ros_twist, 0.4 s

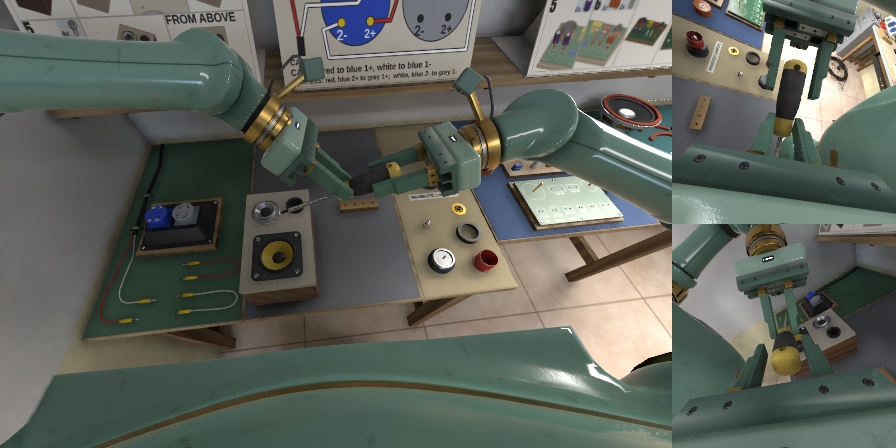R 369 -91 311, -2 94 -34, 96 -8 -28, 48. L 371 -38 298, -25 -70 -66, -96 8 29, 25. Base. Head -5 59. Camera 126 -5 597, 51 -4 -86, -9 -100 0

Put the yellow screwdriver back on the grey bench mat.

right_twist: {linear: {x: 0.007, y: -0.126, z: 0.055}, angular: {x: 0.00, y: 0.00, z: 0.00}}
right_gripper: {position: 0.048}
left_twist: {linear: {x: 0.003, y: 0.001, z: 0.002}, angular: {x: 0.00, y: -0.22, z: -0.15}}
left_gripper: {position: 0.000}
cmd_vel: {linear: {x: 0.000, y: 0.000}, angular: {z: 0.000}}
head: {pan: 0.00, tilt: 0.00}
